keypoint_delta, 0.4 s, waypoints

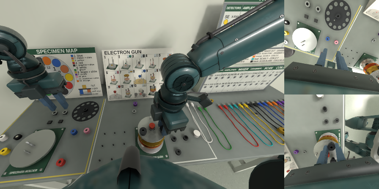R 71 310 172, 0 100 0, 23 0 -97, 24. L -299 274 237, 0 100 0, 97 0 24, 29. Base. Camera 464, 0 68 74, 100 0 0

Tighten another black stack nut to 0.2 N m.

R500501500474500502530500498 L500500500 B500500500
